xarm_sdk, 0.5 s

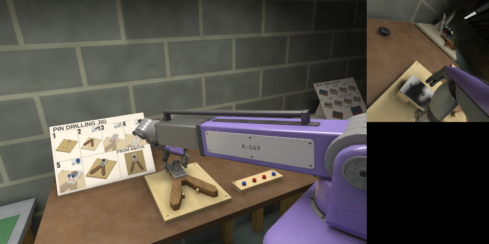R 669 -14 69, -1 1 -100, -30 -95 0, 66, tips 15 7 122, 23 88 122, 7 88 123, -9 31 78, -18 32 70. Base. Camera -18 479 541, 74 -60 -31, -64 -76 -7
arm.set_servo_cartesian([668.7, -14.4, 69.1, -179.7, 0.4, -17.5])
arm.set_gripper_position(602)
arm.move_thumb(15.3, 7.2, 122.0)
arm.move_index(23.3, 87.9, 122.5)
arm.move_middle(6.7, 88.3, 122.9)
arm.move_ring(-8.8, 31.2, 78.1)
arm.move_little(-18.5, 32.3, 69.9)
base.move(0.0, 0.0, 0.0)

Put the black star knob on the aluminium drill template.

arm.set_servo_cartesian([691.7, -38.5, 98.7, -182.7, -8.0, -6.9])
arm.set_gripper_position(537)
arm.move_thumb(15.4, 10.2, 122.0)
arm.move_index(23.3, 83.1, 122.5)
arm.move_middle(6.2, 84.8, 122.9)
arm.move_ring(-8.6, 31.1, 77.8)
arm.move_little(-18.3, 32.4, 69.9)
